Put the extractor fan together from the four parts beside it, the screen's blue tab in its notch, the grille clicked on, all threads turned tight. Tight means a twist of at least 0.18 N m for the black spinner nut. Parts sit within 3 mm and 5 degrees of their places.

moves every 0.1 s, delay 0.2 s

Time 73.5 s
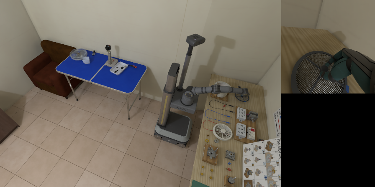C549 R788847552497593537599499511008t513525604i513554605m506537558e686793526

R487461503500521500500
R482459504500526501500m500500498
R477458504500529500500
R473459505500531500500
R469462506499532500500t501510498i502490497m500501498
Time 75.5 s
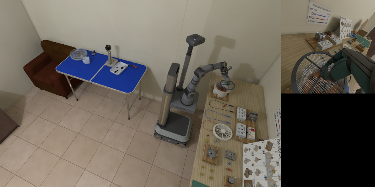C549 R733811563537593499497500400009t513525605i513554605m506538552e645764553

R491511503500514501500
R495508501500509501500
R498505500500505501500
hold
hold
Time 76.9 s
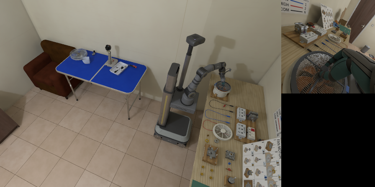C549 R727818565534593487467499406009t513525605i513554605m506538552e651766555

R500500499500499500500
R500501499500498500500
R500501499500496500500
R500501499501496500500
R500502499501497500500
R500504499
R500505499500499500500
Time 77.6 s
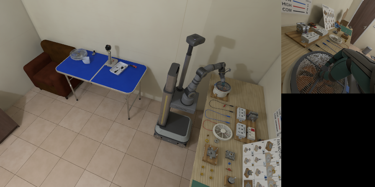C549 R727818565535593489470500405009t513525605i513554605m506538552e650765555

R500506499
R500506499
R500506499
R500505499
hold
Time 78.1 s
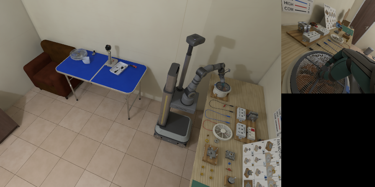C549 R727821565535593490472500404009t513525605i513554605m506538552e650765554

hold
R500500499t501509498i501491498
Rt500503499i500497499
R500499499t500499500i500501500
Ri500501500
Rt500498500i501502500
Rt500498500i500502500
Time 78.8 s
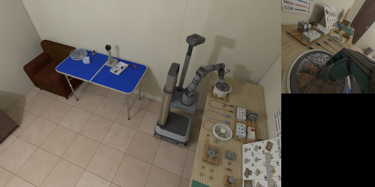C549 R727822565535593490472500404011t514523605i513555605m506538552e650765555

Rt500494500i500505500m500500502
R501499499t500489500i500511500m500499505
R500494498t500485500i500515500
R499489496m500500505
R497482489t499492500m500500505
R495479480500501500500m500500505
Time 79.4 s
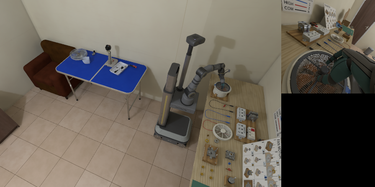C549 R727821565535593490472500404029t513511605i513569606m506537557e650765555

R491481465500502500500
R487485451500504500500
R483492438501506501500
R480498431501507501500
R479503427501508501500
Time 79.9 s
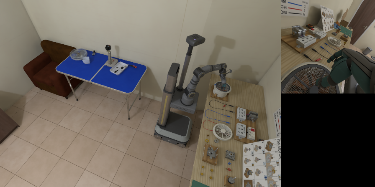C549 R723813552535593489469500405037t513505605i513573605m506537562e643764551

R479506426500508501500
R479508426500509501500
R479509427500509501500
R479510427500509501500
R479512427500509501500
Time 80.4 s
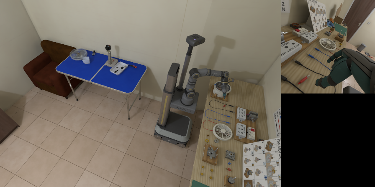C549 R715815520532594486458501409037t513505605i513573605m506537562e631763548

R479512427500509501500
R479513427499509500500
R480513427499509500500
R480513427499509500500
R480513427500509500500
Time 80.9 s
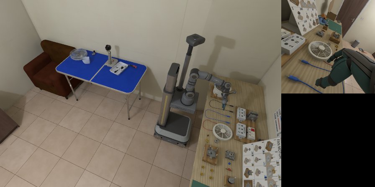C549 R705820488529594483446501416037t513505605i513573605m506537562e631763547

R480513428499509500500
R482513433499509500500
R484512439499509500500
R487511450499508500500
R490510460499506500500
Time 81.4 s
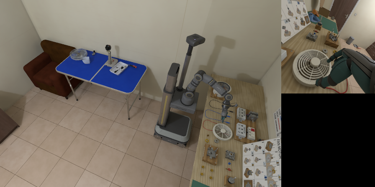C549 R697826457526594479435501424037t513505605i513573605m506537562e643764542

R494508472499504500500
R497507482
R499504491
hold
hold
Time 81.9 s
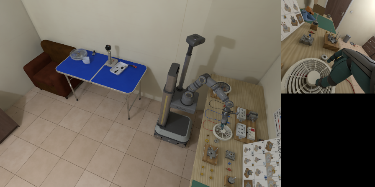C549 R693830442524594476429500429037t513505605i513573605m506537562e653767535

hold
hold
hold
R501500501
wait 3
R502506499500501500500
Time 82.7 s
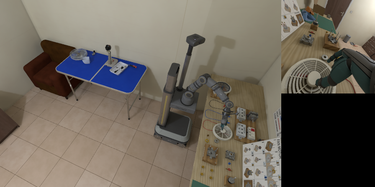C549 R693830442524594476429500429037t513505605i513573605m506537562e654767534

R504513499
R506521499
R507525500
R507527499
R507526499
R504521499
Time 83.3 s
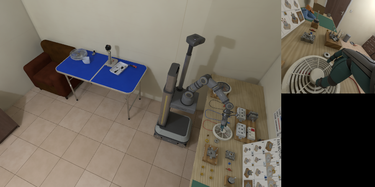C549 R695837442524594476429500430037t513505605i513573605m506537562e657769533

R502514500
hold
R500502500
hold
hold
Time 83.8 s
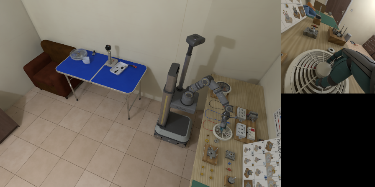C549 R696845442524594476429500430037t513505605i513573605m506537562e660770532

hold
Rt500501500i500498500
Rt500504500i500495500
hold
Ri499495500
Rt500503500i500495500
Rt500503500i500495500
Rt500503500i500495500
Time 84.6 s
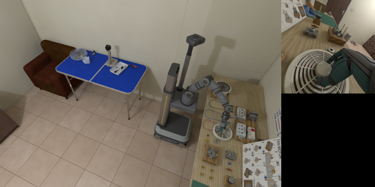C549 R696845442524594476429500430031t513508605i513568605m506537562e660770532

Rt500504500i500499500
Rt500504499i500495499
Rt501515498i502484497m500500498
Rt502524495i503475493m500500497
Rt502527494i503474492
Rt502529493i503473491m500500497
R501495502i504473491m500500497
R502490506
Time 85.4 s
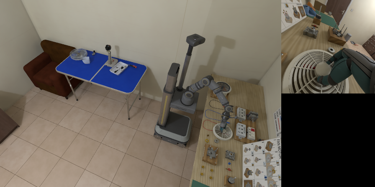C549 R696845442524594476429500430025t513512604i512561605m506537560e660770532

R504481515500499500500m500500497
R507474526500498500500
R510468539500496500500
R513466549500494501500m500500498
R514466555500492501500
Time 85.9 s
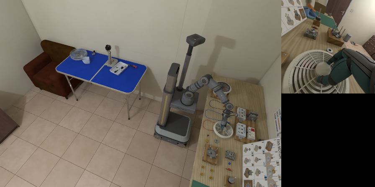C549 R698840446524594476429500429025t513512605i512561605m506537556e657768535

R515468557501490501500
R515470559501489500500m500501498
R516473560501488500500
R516475561500488500500
R516477562500488500500
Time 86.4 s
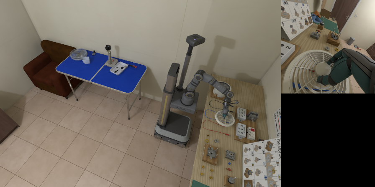C549 R703825470526594479438500421025t513512605i512561605m506537553e641764543

R516478562501488500500
R516480563501488501500
R517482564501487501500
R517484564501487500500
R517486564501487500500
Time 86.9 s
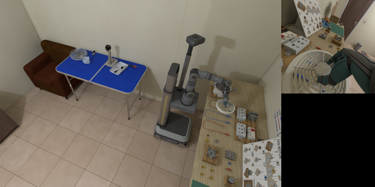C549 R710815497530594484454500411025t513512605i512561605m506538552e630763547

R517488564501488500500
R518490565500488500500t501529493
R518493565500488500500
R518495565501488500500
R517497564501488500500
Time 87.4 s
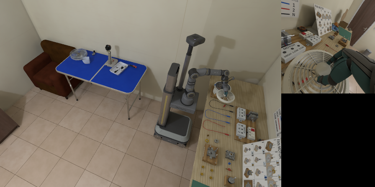C549 R717809526532594490471500404025t513512605i512561605m506538552e629764548

R516501561501488500500
R515504557500489500500
R512509547500491500500
R510512537501492500500
R506512523501494500500
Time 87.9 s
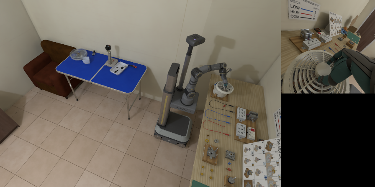C549 R724808554533594496489499401025t512512605i512561605m506538552e638763550

R504511511
R502507503
hold
R500500499
hold
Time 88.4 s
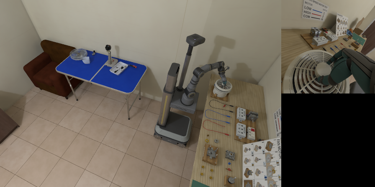C549 R727813565533594499497500400025t512512605i512561605m506538552e642764552

hold
hold
hold
R500499498
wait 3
R500501498501499499500
R499501497501499498500
R499502497
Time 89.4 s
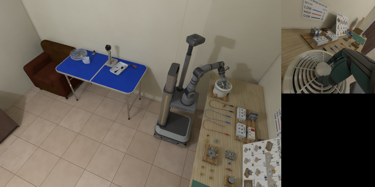C549 R727813565534594499497500400025t511512605i512561605m506538552e642764552

R499502497501500498500
R500503498501500498500
R500504498
R500505499
R500505499
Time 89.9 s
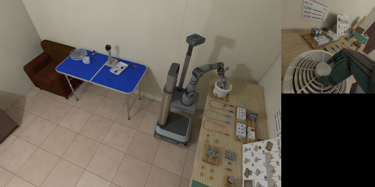C549 R727814564537593501498502400025t511512605i512561605m506538552e640764551

R500505499
R500506499
R500507499
R500507499
R500508499
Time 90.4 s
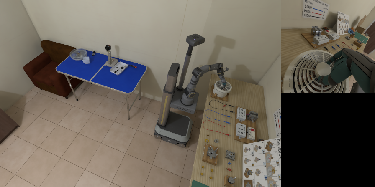C549 R727817564537593501498502400025t511512605i512561605m506538552e640764551

R500510499
R501512499
R501513499t503529493
hold
hold
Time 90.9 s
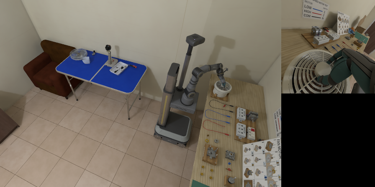C549 R726818564538593500498501400025t513512605i513561605m506538552e640763551

R502506500
R502501500
R502497500
R501495499
hold
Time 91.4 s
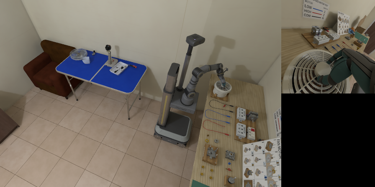C549 R726818564537593501498501400025t513512605i513561605m506538552e640764551

R500496499
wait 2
R500498499t502515498i502485497
R500500499t501500500i500499500
Rt500499500i500501500
Rt500499500i500501500
Rt500498500i500501500
Rt500498500i500502500
Rt501493500i501509500m500499504
R500499499t501490500i501514500m500498506
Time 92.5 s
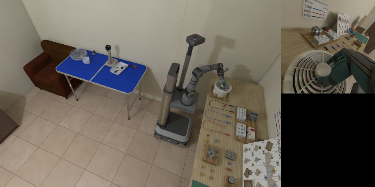C549 R727817564537593501498502400029t511509605i512564605m506538552e640764551

R499495499t501487500i501517500m500499507
R496488498t501489499i501514499m500500505
R487479497501500501500m500500504
R478470495
R467466493502500503500i500501500
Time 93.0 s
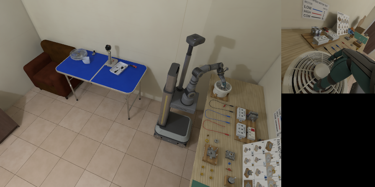C549 R726815564537593501498502400053t512495605i513584605m506537560e639763551

R460467492502500504500t500499500m499500501
R460473492502500505500
R465480493502500505500
R474488494502500504500
R483493496502500504500
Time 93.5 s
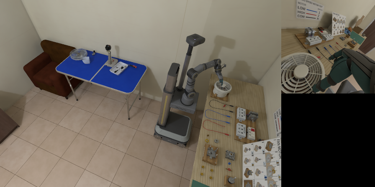C549 R710801561533595503498504400056t513493604i513586605m505536562e626764548

R491497498
hold
hold
hold
hold
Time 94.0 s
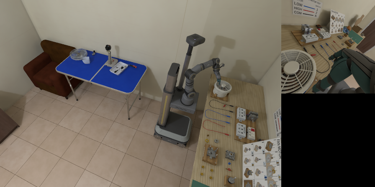C549 R704799560529596505498506400056t513493604i513586605m505536562e621765547

hold
hold
hold
hold
hold
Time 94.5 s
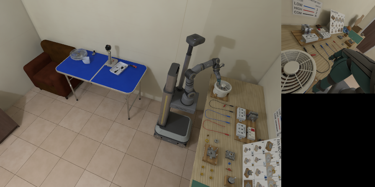C549 R704799560528596505498506400056t513493604i513586605m505536562e621765547

hold
hold
hold
hold
hold
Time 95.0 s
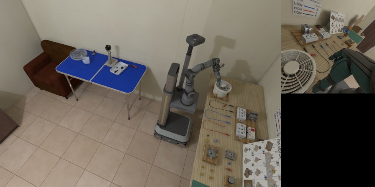C549 R704799560528596505498506400056t513493604i513586605m505536562e621765547

done
